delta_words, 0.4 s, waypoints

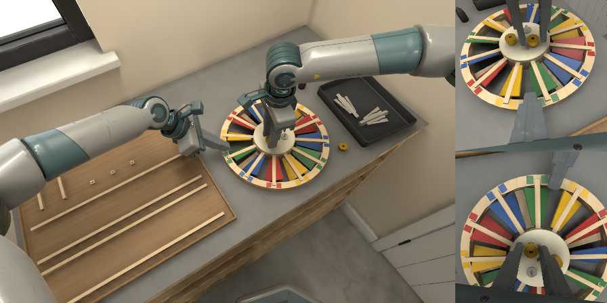R 100 624 410, 0 100 0, -26 0 97, 32. L -29 646 399, 60 79 15, 24 0 -97, 0. Base. Camera 1549, -3 86 51, 100 3 0

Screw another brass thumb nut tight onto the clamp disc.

R up 3 away 1 ccw 46 L down 3 tipaway 0 B500500500
